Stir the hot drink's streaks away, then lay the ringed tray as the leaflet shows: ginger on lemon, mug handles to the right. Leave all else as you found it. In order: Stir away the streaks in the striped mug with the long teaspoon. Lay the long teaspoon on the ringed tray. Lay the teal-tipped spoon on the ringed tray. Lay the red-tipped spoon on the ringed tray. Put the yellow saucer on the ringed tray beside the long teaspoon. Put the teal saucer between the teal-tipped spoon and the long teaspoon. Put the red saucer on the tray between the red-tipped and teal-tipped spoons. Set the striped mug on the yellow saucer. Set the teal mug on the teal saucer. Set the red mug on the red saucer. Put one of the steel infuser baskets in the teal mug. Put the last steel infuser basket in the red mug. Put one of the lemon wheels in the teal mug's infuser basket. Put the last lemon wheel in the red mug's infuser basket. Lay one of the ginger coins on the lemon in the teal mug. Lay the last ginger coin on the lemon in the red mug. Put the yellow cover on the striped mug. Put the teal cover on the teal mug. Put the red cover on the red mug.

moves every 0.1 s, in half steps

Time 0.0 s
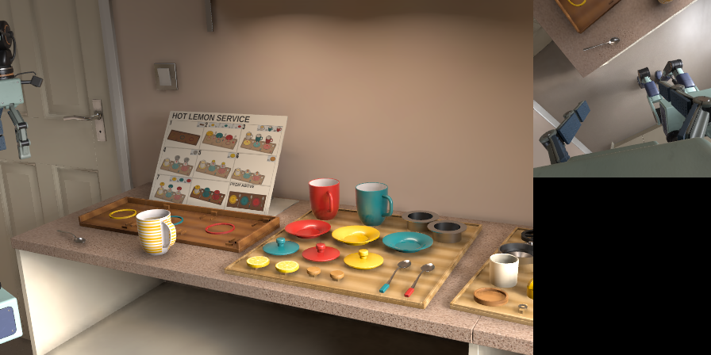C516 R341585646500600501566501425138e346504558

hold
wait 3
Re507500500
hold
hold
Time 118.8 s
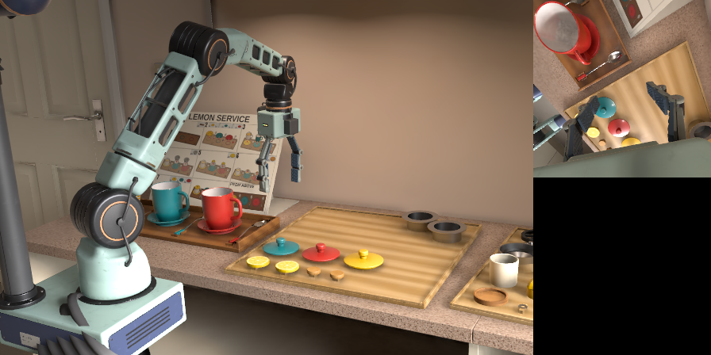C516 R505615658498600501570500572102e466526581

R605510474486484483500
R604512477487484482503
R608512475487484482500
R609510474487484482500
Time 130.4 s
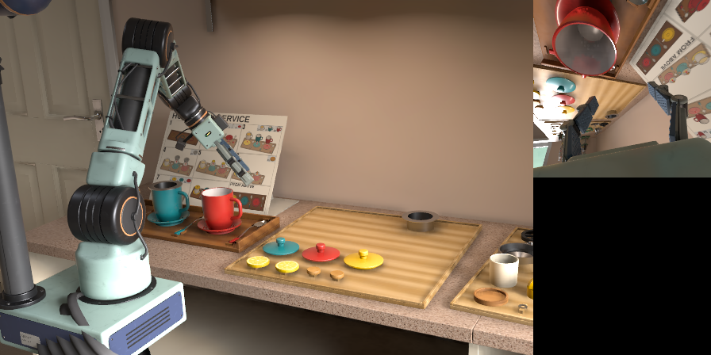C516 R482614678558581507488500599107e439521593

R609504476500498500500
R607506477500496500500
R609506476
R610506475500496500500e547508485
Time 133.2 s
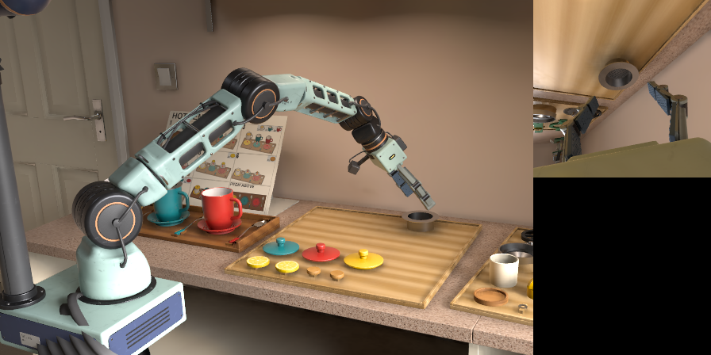C516 R587630654557581514477500597107e488550584

R502554499
R500546500
R500530500
R500514500
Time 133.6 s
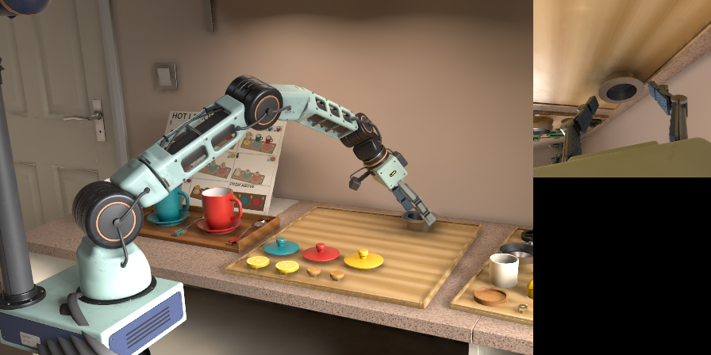C516 R587639654557581514477500597107e489553586

R500506500
hold
R500500500500500500480
R500500500
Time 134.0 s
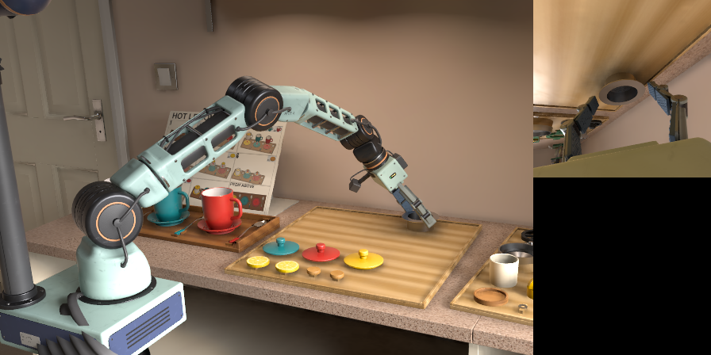C516 R587640654557581514477500597106e489554586

hold
hold
hold
hold
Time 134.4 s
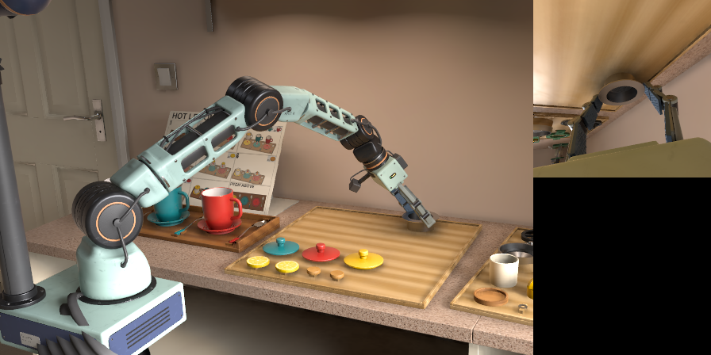C516 R587640654557581514477500597090e489554586

R500500500500500500495
hold
hold
hold
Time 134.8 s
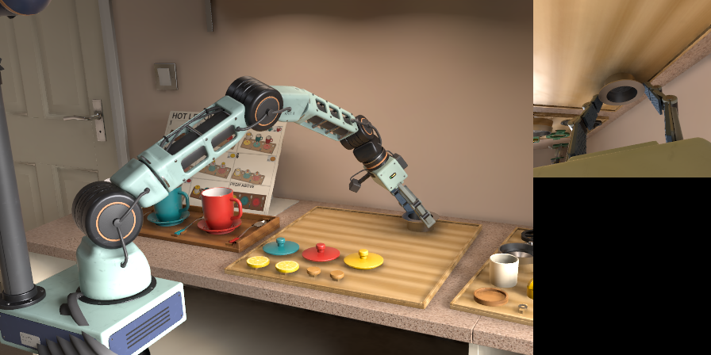C516 R587640654557581514477500597090e489554586

hold
R498484501
R491468501
R467460503
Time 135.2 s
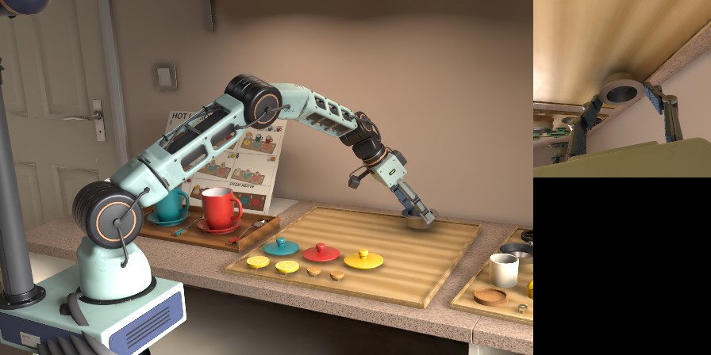C516 R586637654557581514477500597090e488552585

R440462505
R417466509e455438494
R402470511e449438495
R398474511e444442500
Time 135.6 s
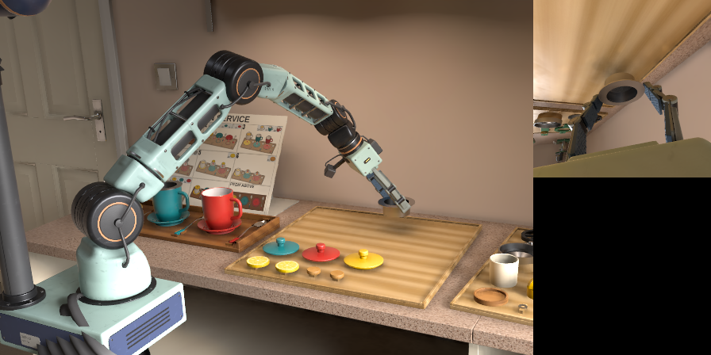C516 R570629656558580514477499597090e478538584

R395474510e443446501
R397474509e443450498
R395474510
R396474512
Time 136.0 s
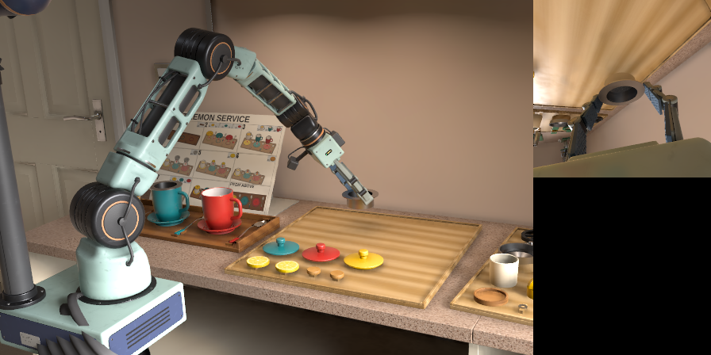C516 R547624659558580515477499597090e465526583

R396476512
R398476511498502501500
R398474511
R396474512498500501500
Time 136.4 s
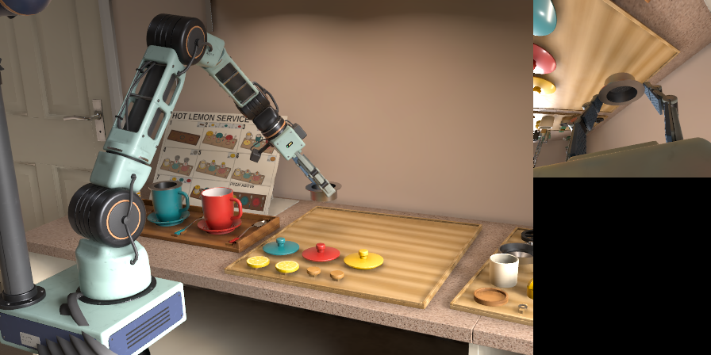C516 R525618661558580514477500597090e453519582

R396474512
R398476511
R399476513
R396474512
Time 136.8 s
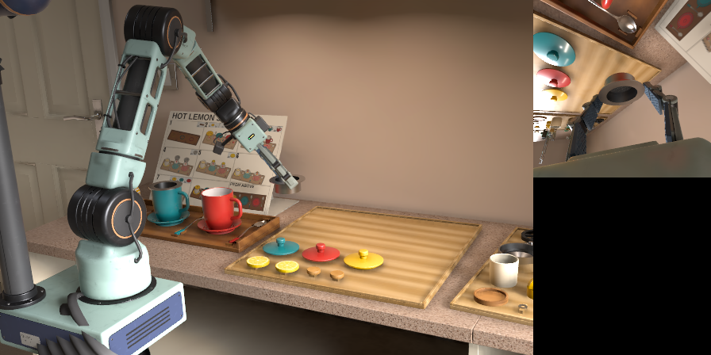C516 R502613664557581514477500597090e443514580

R396474512
R399476510
R405476511
R420480509
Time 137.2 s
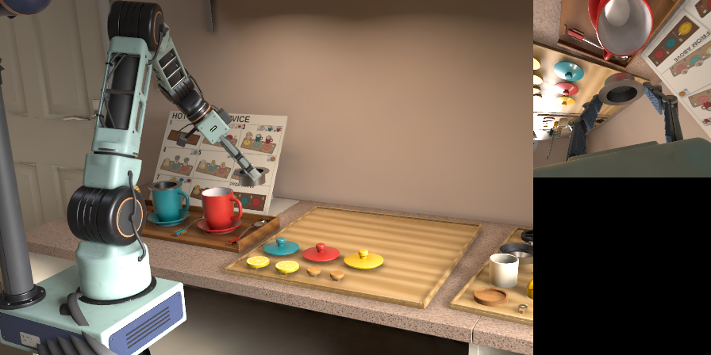C516 R479607667557581514477500597090e435512579

R441486506
R470492504
R488496503
hold
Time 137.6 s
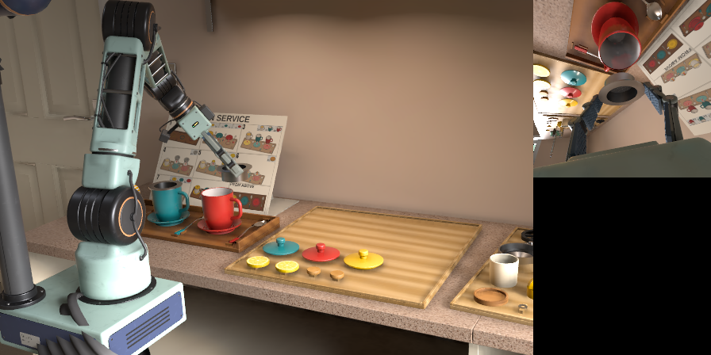C516 R471605668557581513477500597090e433512579

R498500501
hold
R500500500
hold
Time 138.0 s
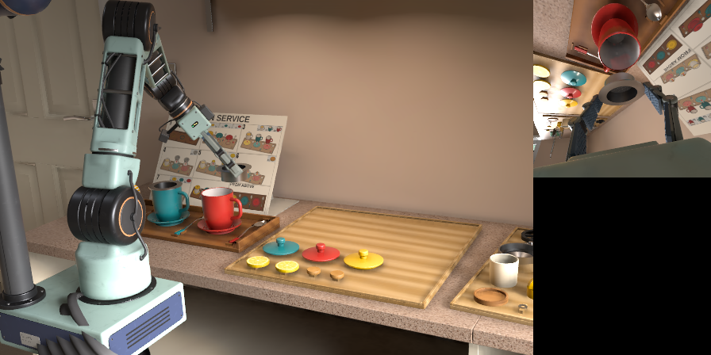C516 R471605668557581513477500597090e433512579

hold
R488506500
R473514502
R456522504
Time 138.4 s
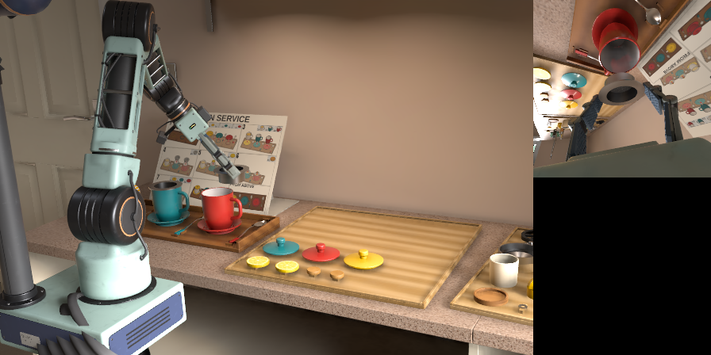C516 R468606668557581514477500597090e432512580

R450530506
R456538504
R469540502
R485540502
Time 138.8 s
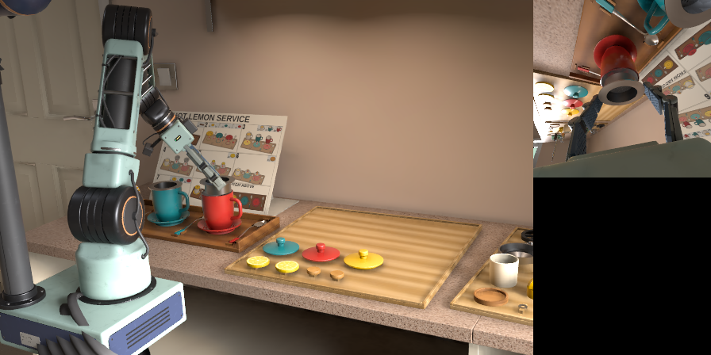C516 R459614669557581513477500597090e431514585

R496536500
R499530498
R500522500
R500510500
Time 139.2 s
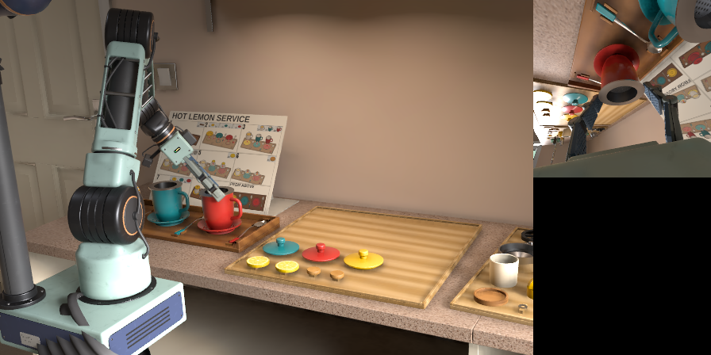C516 R458621670557581514477500597090e431516588

hold
hold
R500500500500500500500
hold
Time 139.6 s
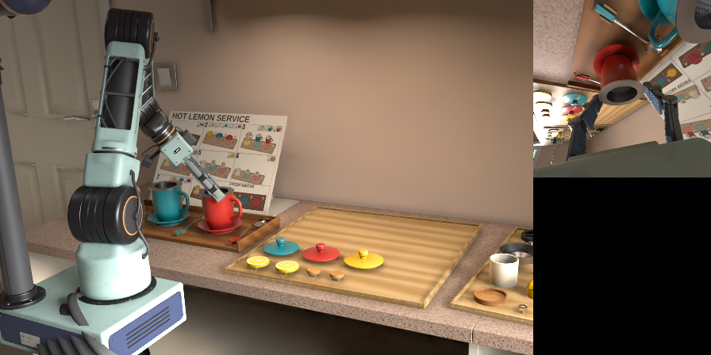C516 R458621669557581514477499597090e431516588

hold
hold
R500500500500500500513
hold
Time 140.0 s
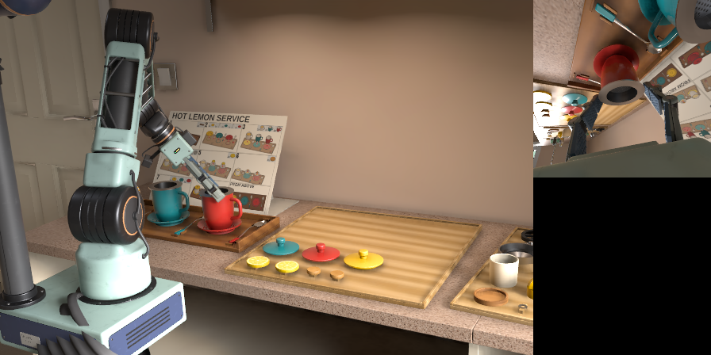C516 R458621669557581514477499597093e431516587

hold
hold
hold
hold
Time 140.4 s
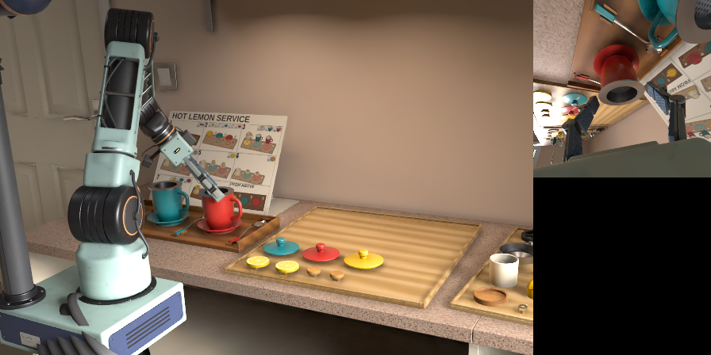C516 R458621669557581514477499597104e431516587

R502488499
R502474496498500501497
R507458484498500504500
R514450469498500508492
